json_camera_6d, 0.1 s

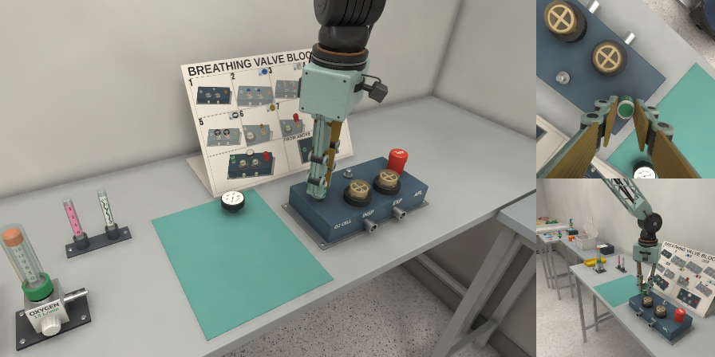R 105 4 727, -4 82 58, -46 49 -74, 28. Base. Camera 512, 4 -82 -57
{"arm": {"position": [0.105, 0.004, 0.727], "rotation": [0.885, 0.299, -0.357, -0.464, 0.493, -0.736], "gripper": 0.028}, "base": [0.000, 0.000, 0.000]}

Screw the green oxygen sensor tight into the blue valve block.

{"arm": {"position": [0.106, 0.005, 0.726], "rotation": [0.752, 0.400, -0.524, -0.658, 0.414, -0.629], "gripper": 0.022}, "base": [0.000, 0.000, 0.000]}
